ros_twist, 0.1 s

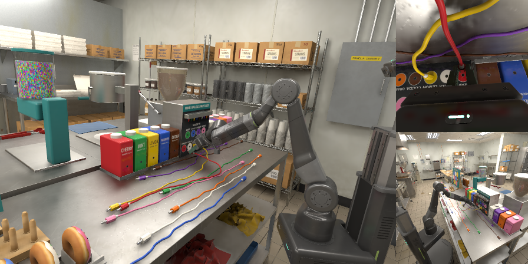R 621 -318 50, 60 -37 -71, 52 86 0, 16. Base. Camera 508 891 471, 7 -97 -25, -99 -9 7

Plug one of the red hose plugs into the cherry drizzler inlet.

twist: {linear: {x: 0.052, y: -0.032, z: 0.019}, angular: {x: 0.00, y: 0.00, z: 0.00}}
gripper: {position: 0.000}
cmd_vel: {linear: {x: 0.000, y: 0.000}, angular: {z: 0.00}}
